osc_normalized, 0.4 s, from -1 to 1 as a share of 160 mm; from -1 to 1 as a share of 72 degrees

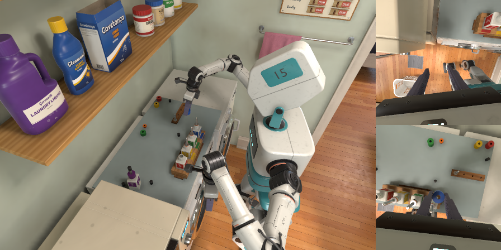R 473 -272 220, 18 -4 -98, -22 -98 0, 37. L 326 278 239, 0 0 -100, 0 -100 0, 60. Base. Camera 354 735 1121, 8 -70 -71, -99 -10 -1

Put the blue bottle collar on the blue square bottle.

[-0.309, 0.166, 0.037, -0.007, -0.005, 0.125, 0.99, 0.000, 0.000, 0.000, 0.000, 0.000, 0.000, 0.07, 0.000, 0.000, 0.000]
